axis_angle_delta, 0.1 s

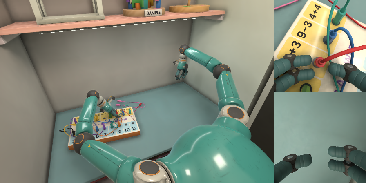R 602 -455 173, -1 1 -100, 13 -99 -1, 23, tips 0 -21 129, 12 19 131, -12 19 131. L 642 103 50, -8 -52 -85, -99 -4 12, 21, tips 0 20 129, 12 -20 130, -12 -16 130. Base. Camera -77 373 716, 72 -44 -54, -55 -84 -4

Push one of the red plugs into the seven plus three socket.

right position: 0.0 0.0 0.1; gripper: 2.3; thumb: 0.0 -0.1 -0.1; index: 0.0 0.0 0.0
left position: 0.0 -0.1 1.3; rotation: -1.00 -0.05 -0.01 0.6; gripper: 4.5; thumb: 0.0 1.5 0.1; index: 0.0 -0.9 0.1; middle: 0.0 -1.2 0.1
base: 0.0 0.0 0.0
